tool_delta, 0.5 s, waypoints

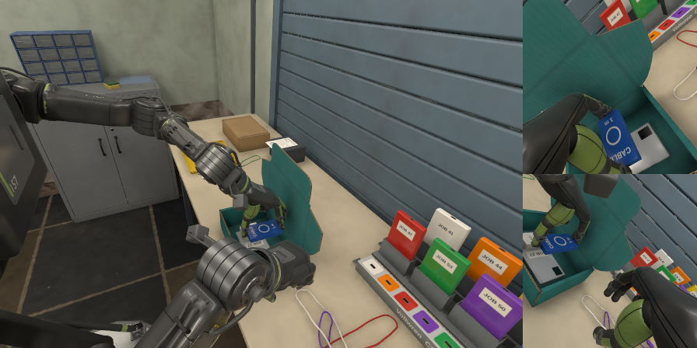R 49 451 320, 11 99 13, 66 -16 74, 47, tips 15 16 124, 24 78 126, 6 77 125, -10 40 66, -21 39 59. L 14 486 502, -1 100 0, -93 -1 -38, 81, tips 15 1 125, 23 -96 127, 6 -93 126, -10 -42 57, -22 -41 52. Base. Camera 592, 1 55 84, 100 -2 0

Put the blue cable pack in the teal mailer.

R500500500500500500501t500500500i500500500m500500500r500500501l501500500 L504501546500500500485t500491501i500499500m500507500r500500500l501501501 B500500500
